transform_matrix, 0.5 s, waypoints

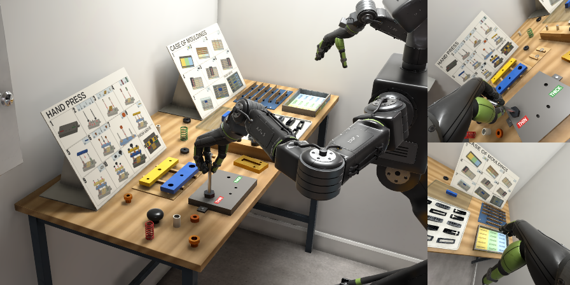R 341 -417 232, 1 0 -100, 94 -35 0, 96, tips 15 -12 123, 21 106 124, 4 106 125, -13 107 122, -28 104 102. L 460 322 116, 6 3 -100, -98 18 -6, 0, tips 15 -39 124, 21 -54 126, 4 -53 125, -12 -48 122, -28 -50 109. Base. Camera -113 1522 828, 39 -81 -43, -90 -44 2
right matrix: 0.351 0.936 0.005 0.341 0.936 -0.351 0.002 -0.417 0.003 0.004 -1.000 0.232; gripper: 0.096; thumb: 0.015 -0.012 0.123; index: 0.021 0.106 0.124; middle: 0.004 0.106 0.125; ring: -0.013 0.107 0.122; little: -0.028 0.104 0.102
left matrix: -0.173 -0.983 0.062 0.460 -0.984 0.176 0.031 0.322 -0.042 -0.056 -0.998 0.116; gripper: 0.000; thumb: 0.015 -0.039 0.124; index: 0.021 -0.054 0.126; middle: 0.004 -0.053 0.125; ring: -0.012 -0.048 0.122; little: -0.028 -0.050 0.109
base: 0.000 0.000 0.000

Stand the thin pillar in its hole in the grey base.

right matrix: 0.351 0.936 0.005 0.341 0.936 -0.352 0.003 -0.417 0.004 0.004 -1.000 0.232
left matrix: -0.811 -0.581 0.067 0.460 -0.584 0.811 -0.028 0.323 -0.037 -0.062 -0.997 0.116; thumb: 0.016 -0.049 0.121; index: 0.021 -0.048 0.124; middle: 0.004 -0.050 0.124
